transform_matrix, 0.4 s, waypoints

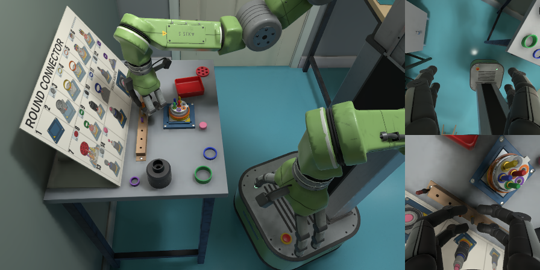R 549 -267 45, -1 0 -100, -30 95 1, 14, tips 18 -15 130, 18 15 131, -18 15 130, -18 -15 130. L 404 201 176, 0 0 -100, 0 -100 0, 126, tips 18 74 147, 18 -74 147, -18 -74 147, -18 74 147. Base. Camera 667 343 749, -26 -52 -81, -92 40 4
right matrix: -0.954 -0.300 -0.015 0.549 -0.300 0.954 0.002 -0.267 0.013 0.007 -1.000 0.045; gripper: 0.014; thumb: 0.018 -0.015 0.130; index: 0.018 0.015 0.131; middle: -0.018 0.015 0.130; ring: -0.018 -0.015 0.130
left matrix: 1.000 0.000 -0.001 0.404 0.000 -1.000 0.000 0.201 -0.001 0.000 -1.000 0.176; gripper: 0.126; thumb: 0.018 0.074 0.147; index: 0.018 -0.074 0.147; middle: -0.018 -0.074 0.147; ring: -0.018 0.074 0.147
base: 0.000 0.000 0.000

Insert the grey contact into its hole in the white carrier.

right matrix: -0.953 -0.304 0.003 0.550 -0.304 0.953 0.001 -0.268 -0.003 0.001 -1.000 0.029
left matrix: 1.000 0.000 -0.002 0.404 0.000 -1.000 0.000 0.201 -0.002 0.000 -1.000 0.176
